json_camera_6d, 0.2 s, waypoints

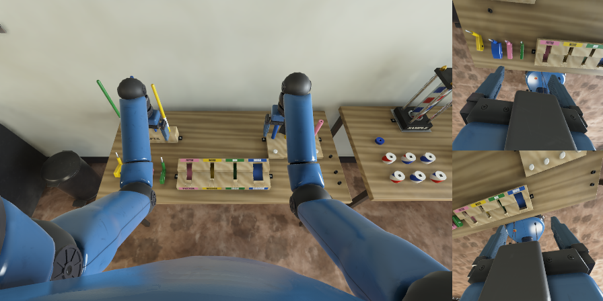R 196 -63 813, 0 52 85, 99 10 -6, 94. L -277 -60 847, 0 52 85, 99 10 -6, 94. Base. Camera 1007, 0 -52 -85
{"right": {"position": [0.196, -0.063, 0.813], "rotation": [0.114, -0.848, 0.518, 0.993, 0.097, -0.059], "gripper": 0.094}, "left": {"position": [-0.277, -0.060, 0.847], "rotation": [0.114, -0.847, 0.519, 0.994, 0.097, -0.059], "gripper": 0.094}, "base": [0.000, 0.000, 0.000]}

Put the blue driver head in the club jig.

{"right": {"position": [0.195, -0.065, 0.815], "rotation": [0.114, -0.847, 0.520, 0.994, 0.097, -0.060], "gripper": 0.094}, "left": {"position": [-0.277, -0.061, 0.850], "rotation": [0.114, -0.846, 0.521, 0.994, 0.096, -0.060], "gripper": 0.094}, "base": [0.017, 0.002, 0.023]}
